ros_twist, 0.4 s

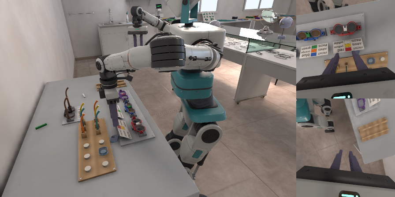R 318 -369 220, 0 0 -100, 97 -23 0, 28. L 445 254 73, 0 -1 -100, -27 96 -1, 55. Base. Camera 318 915 534, -4 -88 -48, -100 6 -3

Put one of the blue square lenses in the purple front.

right_twist: {linear: {x: 0.000, y: 0.000, z: 0.000}, angular: {x: 0.00, y: 0.00, z: 0.00}}
right_gripper: {position: 0.028}
left_twist: {linear: {x: 0.008, y: 0.107, z: -0.040}, angular: {x: 0.01, y: 0.01, z: 0.23}}
left_gripper: {position: 0.055}
cmd_vel: {linear: {x: 0.000, y: 0.000}, angular: {z: 0.000}}
